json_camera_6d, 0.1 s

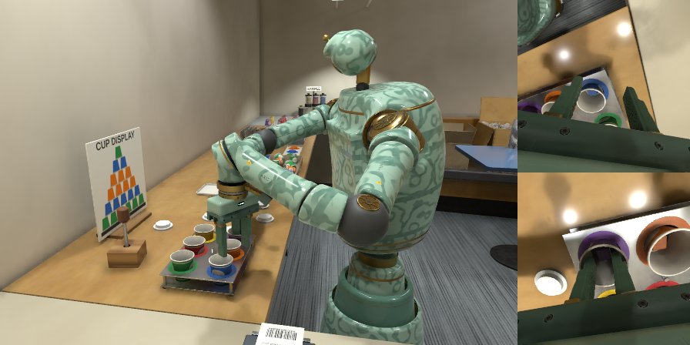R -60 172 1052, 1 96 27, -18 27 -94, 22. L -54 163 826, 0 96 28, -71 19 -67, 57. Base. Camera 518, -1 -96 -28
{"right": {"position": [-0.060, 0.172, 1.052], "rotation": [0.983, 0.041, -0.179, -0.183, 0.272, -0.945], "gripper": 0.022}, "left": {"position": [-0.054, 0.163, 0.826], "rotation": [0.700, 0.198, -0.686, -0.714, 0.194, -0.673], "gripper": 0.057}, "base": [0.000, 0.000, 0.000]}

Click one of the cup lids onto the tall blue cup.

{"right": {"position": [-0.061, 0.162, 1.048], "rotation": [0.983, 0.043, -0.178, -0.183, 0.271, -0.945], "gripper": 0.022}, "left": {"position": [-0.056, 0.162, 0.835], "rotation": [0.700, 0.198, -0.686, -0.714, 0.194, -0.673], "gripper": 0.057}, "base": [0.000, 0.000, 0.000]}
